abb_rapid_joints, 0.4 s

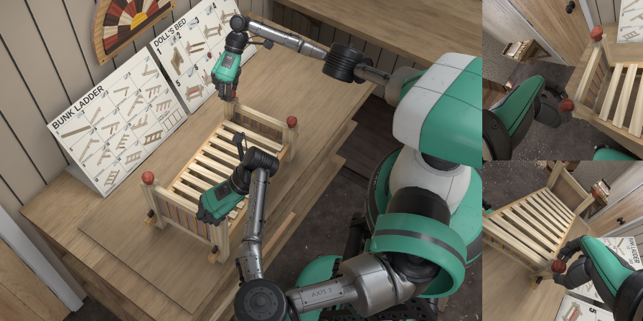R joints 71 30 -42 33 86 -93 -88, 591 -304 213, 0 0 -100, 11 99 0, 30, tips 15 22 124, 24 67 126, 6 65 126, -10 40 66, -21 39 60. L joints 91 43 -91 119 55 -105 112, 447 147 278, 0 1 -100, -76 -65 -1, 27, tips 15 -24 124, 24 -66 125, 6 -66 125, -10 -41 66, -21 -39 59. Torso joints 374. Base. Camera 184 659 1320, 21 -54 -82, -93 -35 0
T_ROB_R: MoveAbsJ [70.8,30.3,-41.7,33.0,86.0,-92.9,-88.2], vmax, fine, tool0;
T_ROB_R: g_MoveTo 29.6;
T_ROB_R: Set_thumb [15.0,21.6,124.3];
T_ROB_R: Set_index [23.8,67.1,125.6];
T_ROB_R: Set_middle [6.2,65.3,125.7];
T_ROB_R: Set_ring [-9.8,40.3,65.9];
T_ROB_R: Set_little [-21.4,39.5,59.6];
T_ROB_L: MoveAbsJ [90.9,43.4,-90.7,119.4,55.0,-105.3,111.7], vmax, fine, tool0;
T_ROB_L: g_MoveTo 27.4;
T_ROB_L: Set_thumb [14.8,-23.5,124.3];
T_ROB_L: Set_index [23.9,-66.1,125.0];
T_ROB_L: Set_middle [6.4,-65.8,124.8];
T_ROB_L: Set_ring [-9.9,-40.6,65.7];
T_ROB_L: Set_little [-21.5,-39.0,59.4];
Set_torso [373.6];
Set_base [0.0,0.0,0.0];

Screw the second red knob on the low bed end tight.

T_ROB_R: MoveAbsJ [66.0,34.5,-39.9,43.5,86.4,-88.6,-77.4], vmax, fine, tool0;
T_ROB_R: g_MoveTo 10.0;
T_ROB_R: Set_thumb [17.8,47.9,117.0];
T_ROB_R: Set_index [21.6,51.9,121.5];
T_ROB_R: Set_middle [5.2,53.8,120.2];
T_ROB_R: Set_ring [-9.8,40.3,62.8];
T_ROB_R: Set_little [-20.5,39.5,56.2];
T_ROB_L: MoveAbsJ [92.7,46.2,-92.0,121.8,54.5,-100.1,105.2], vmax, fine, tool0;
T_ROB_L: g_MoveTo 10.3;
T_ROB_L: Set_thumb [16.4,-43.3,119.0];
T_ROB_L: Set_index [22.7,-57.1,123.0];
T_ROB_L: Set_middle [5.9,-56.6,121.5];
T_ROB_L: Set_ring [-9.8,-40.5,60.5];
T_ROB_L: Set_little [-19.9,-39.1,54.2];
Set_torso [370.7];
Set_base [-0.1,-0.1,0.0];
